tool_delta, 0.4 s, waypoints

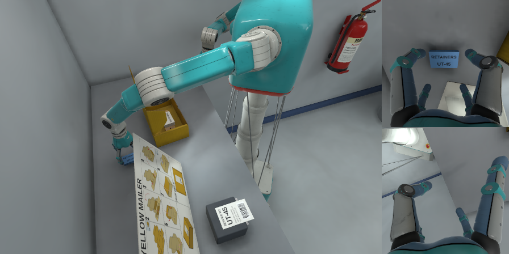R 34 754 1068, -11 99 12, -66 -16 73, 69, tips 0 -42 123, 94 0 110, 0 41 123, -93 0 111. L -325 831 591, 2 100 -4, 34 3 94, 96, tips 0 55 123, 55 0 123, 0 -54 123, -55 0 123. Base. Camera 891, -4 75 66, 100 6 0

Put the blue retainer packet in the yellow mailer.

R500500500500500500499t500500500i502500498m500500499r497500497 L510503548500500503501t500500500i500500500m500500500 B500500500
